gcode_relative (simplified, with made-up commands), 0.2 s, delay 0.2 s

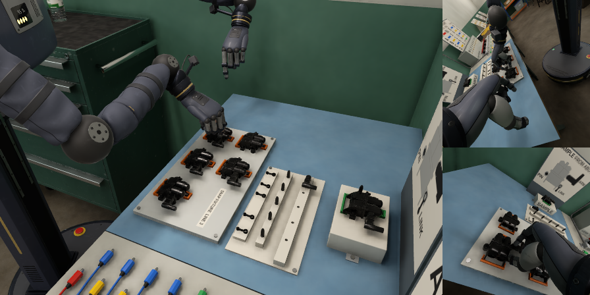R 513 49 38, 12 9 -99, 87 -50 6, 12, tips 15 28 124, 15 66 126, 7 44 74, -10 40 66, -22 39 59. L 569 296 121, 1 0 -100, 35 94 0, 45, tips 15 -6 124, 15 -88 126, 6 -44 74, -10 -40 66, -22 -39 60. Base. Camera 533 -741 552, 0 81 -59, 100 -1 -2

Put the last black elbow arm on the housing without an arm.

T1 G91 G1 X39.0 Y-33.7 Z2.8 A-0.9 B-0.1 C0.0 S11.7
T1 M100 (index) 0.1 -4.6 -0.9
T2 G91 G1 X0.0 Y0.0 Z0.0 A0.0 B0.0 C0.0 S45.0
